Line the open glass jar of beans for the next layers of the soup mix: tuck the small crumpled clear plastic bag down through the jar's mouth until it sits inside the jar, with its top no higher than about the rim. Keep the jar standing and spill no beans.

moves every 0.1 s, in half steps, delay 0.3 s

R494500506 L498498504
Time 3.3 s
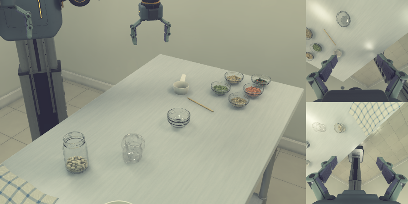C531 R401592498500600500403500476107e357562562 L500625574500600500403500476106e495575655

hold
L506496501497498499500
L518494495492498498500
L536490489486496497500
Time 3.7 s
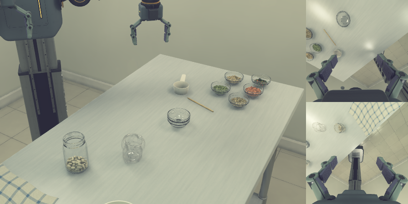C531 R401592498500600500403500476106e357562562 L500625574500600500403500476106e495574655

L553490482481492496500
L568490479477490494500
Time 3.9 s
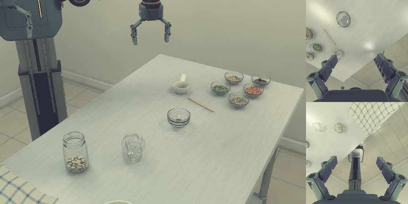C531 R401592498500600501403500476107e357562562 L501625573500600499403500476106e495574655

L580492476474486493500
L589498472474484493500
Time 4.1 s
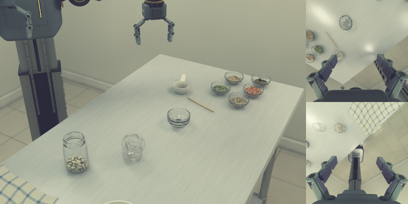C531 R401592498500600501403500476107e357562562 L505624572501600495403499474106e495577655

R493500504 L596506471472480494500e509576477
L597518470473478496500e507596464
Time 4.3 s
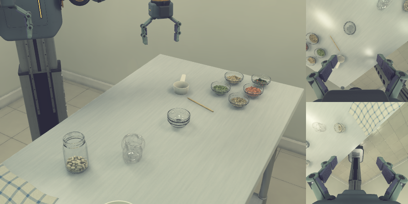C531 R401592498500600501403500476107e357562562 L511623569502599487404498471106e497583655

L594532464474478498500e503616443
L585550458481478500500
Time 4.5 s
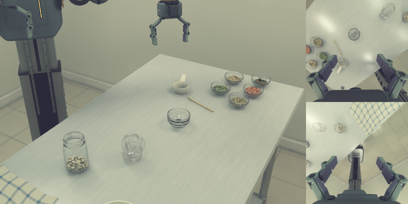C531 R401592498500600501403500476107e357563562 L520623566504598479406497466106e498590654

L569564448485480503500
L545578434492482505500
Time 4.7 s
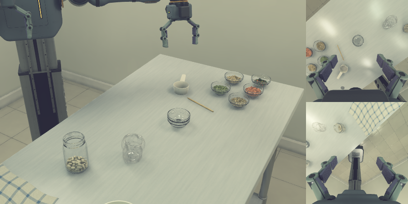C531 R401592498500600501403500476106e357563562 L529625563506596471408494460106e499598652

L518586419496486508500
L488588405501490509500
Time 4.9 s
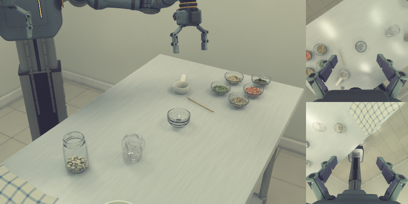C531 R401592498500600500403500476106e357563562 L537630559507594466411490455106e499607646

L458584393507498507500
L431576385512504507500
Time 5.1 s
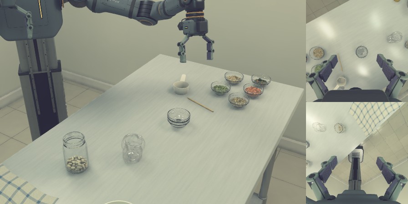C531 R401592498500600500403500476106e357563562 L542639551505593464415485450106e495620632

L404562379515510505500
L385546380518516502500
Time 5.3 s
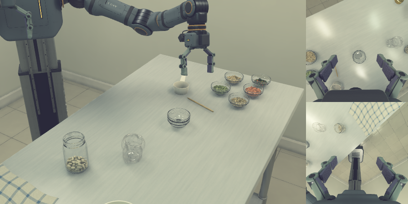C531 R401592498500600500403500476106e357563562 L541646544503594465416483448106e493623626

L372528386519520500500
L367510396519524497500
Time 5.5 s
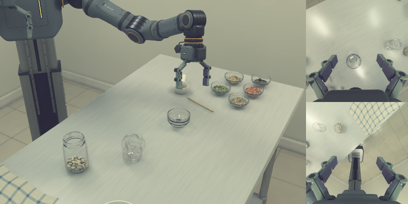C531 R401592498500600500403500476106e357563562 L535653533500595469415483449106e488626614

L367496408517526493500
L375486422516526492500
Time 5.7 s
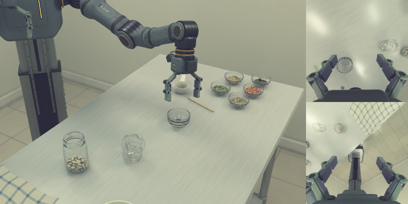C531 R401592498500600500403500476106e357563562 L522658520496597476412485454106e477626597

L384480437513524491500
L400478453513522491500
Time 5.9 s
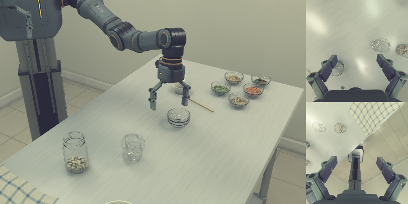C531 R401592498500600501403500476106e357562562 L510658511496598482409489461106e469623588

L419478465511518491500
L439480476507514493500
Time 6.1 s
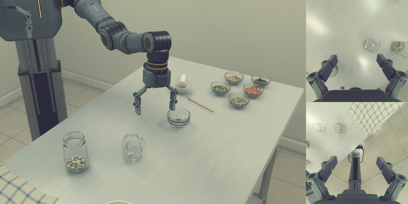C531 R401592498500600501403500476106e357562562 L501657505497599486406493466106e466621584

L460486486504508495500
L479492497
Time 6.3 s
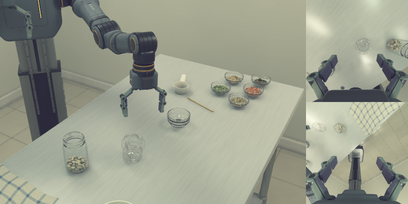C531 R401592498500600501403500476107e358562562 L493656501499600491404497472106e460618579

hold
hold
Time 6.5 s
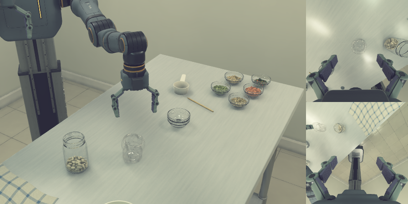C531 R401592498500600501403500476106e358563562 L488654499501600493403499476106e456616577

L496498505
hold
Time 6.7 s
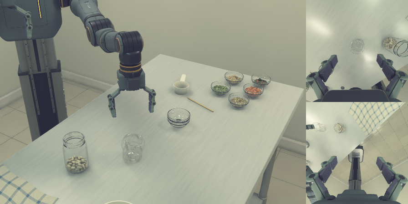C531 R401592498500600501403500476106e358563562 L486654498502600494403500477106e454615576

L496500505500500500460
L496510505500500500460
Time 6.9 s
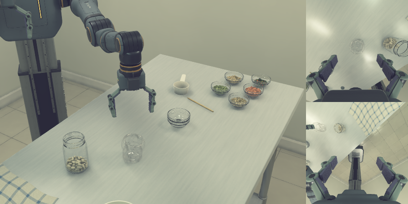C531 R401592498500600501403500476106e358563562 L486654498502600493403500477106e454615576

L496522505500500500460
L497532507
L497532507
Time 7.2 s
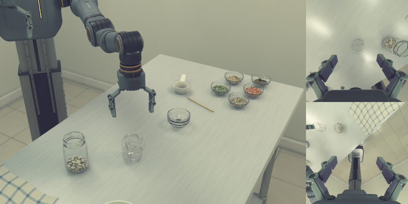C531 R401592498500600501403500476106e358563562 L486654498502600493403500477106e454615576

L497532507499500498460
L496532505499500498460
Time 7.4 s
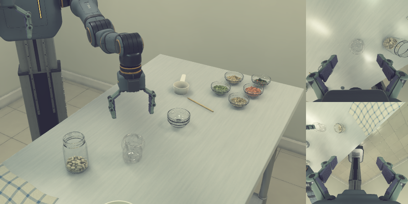C531 R401592498500600501403500476106e358563562 L486656498501600494403500477106e454616576

L496532505500500500460
L496532505500500500460
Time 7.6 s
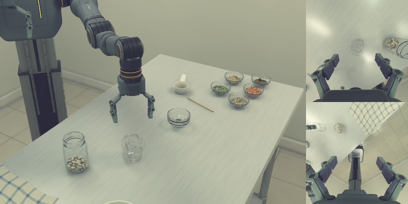C531 R401592498500600501403500476106e358563562 L486659498501600494403500477094e454618576

L496530505500500500460
L497532507500500500471
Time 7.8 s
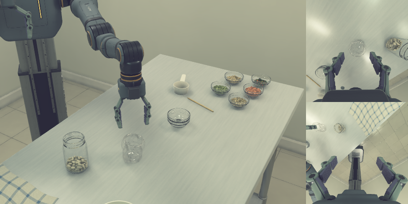C531 R401592498500600501403500476106e358563562 L486663498502600493403500477059e454620577

L497534507
L497540507
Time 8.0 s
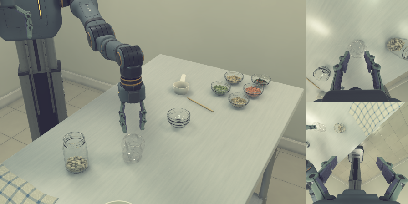C531 R401592498500600501403500476106e358563562 L486665498501600494403500477037e454620577

L496546505
L496552505
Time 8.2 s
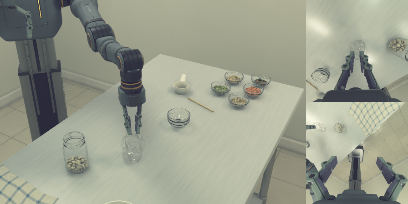C531 R401592498500600501403500476106e358563562 L486668498501600494403500477008e454621577

L495548503
L496540505499500498533
